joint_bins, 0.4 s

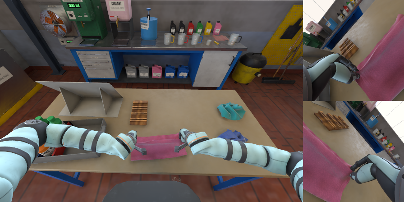R joints 32 52 -66 125 39 -92 107, 360 -162 910, -2 1 -100, 100 2 -2, 0, tips 11 42 101, 19 46 105, 2 40 102. L joints 54 42 -89 123 47 -100 132, 349 91 910, -2 -1 -100, -100 1 2, 0, tips 13 -34 104, 18 -45 105, 3 -40 104. Torso joints 372. Base. Head 0 45. Camera 85 0 1505, 69 0 -72, 0 -100 0

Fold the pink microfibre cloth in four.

135 133 131 142 155 109 136 0 128 128 128 128 127 127 128 128 128 135 133 134 141 152 119 130 0 128 128 128 128 128 128 128 128 128 128 128 128 128 128 128
